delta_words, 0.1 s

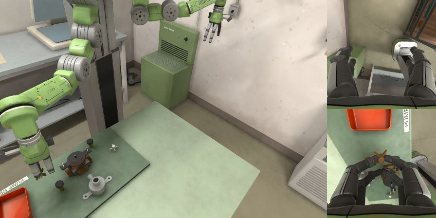R -352 624 373, -1 100 -5, -56 3 83, 8, tips 19 -12 146, 18 12 146, -18 5 143, -18 -5 143. L 344 457 1258, 0 100 0, -52 0 -86, 126, tips 18 74 147, 18 -74 147, -18 -74 147, -18 74 147. Base. Camera 745, 5 65 75, 100 -8 0

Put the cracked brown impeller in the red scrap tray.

R left 33 down 5 near 40 tipnear 2 close 8t500520489i500471483m500479487r500521487 L right 0 tipaway 0 B500500500
